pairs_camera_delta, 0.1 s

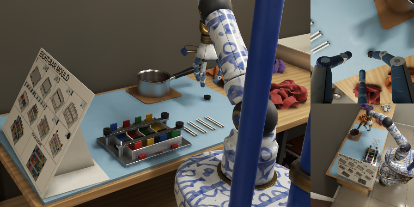R 192 -89 1653, -2 91 41, 37 -37 85, 58, tips 0 -37 146, 32 19 147, -32 19 146. Base. Camera 701, 4 -91 -41

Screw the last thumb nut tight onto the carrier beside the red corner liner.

position x=+9 y=+6 z=+35 rotation rx=+0.7 ry=-12.2 rz=-5.0 grip=+1 thumb thumb_x=+0 thumb_y=+0 thumb_z=+0 index index_x=+1 index_y=+0 index_z=+0 middle middle_x=+0 middle_y=+0 middle_z=+1 | base forward=+0 left=+0 turn_left=+0.0
